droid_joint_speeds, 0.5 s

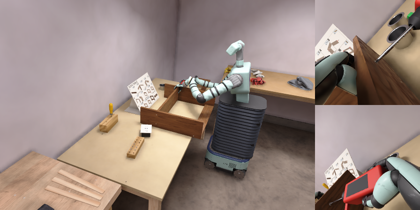R joints 33 13 -2 81 104 -43 26, 625 -83 850, 12 99 1, 99 -12 2, 34, tips -4 17 101, 18 61 104, 5 66 105. L joints 58 37 -43 100 44 -92 86, 624 119 826, 20 0 -98, -98 -1 -20, 12, tips 9 -27 104, 17 -51 105, 4 -52 105. Torso joints 174. Base. Camera 27 2137 1787, 33 -82 -47, -92 -39 4

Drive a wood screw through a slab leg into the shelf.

[0.00, 0.00, 0.00, 0.00, 0.00, 0.00, 0.00, 0.76, 0.000, 0.000, 0.000, 0.000, 0.000, 0.000, 0.000, 0.000, 0.000, 0.00, 0.00, 0.00, 0.00, 0.00, 0.00, 0.00, 1.00, 0.000, 0.000, 0.000, 0.000, 0.000, 0.000, 0.000, 0.000, 0.000, 0.000, 0.000, 0.000, 0.000]
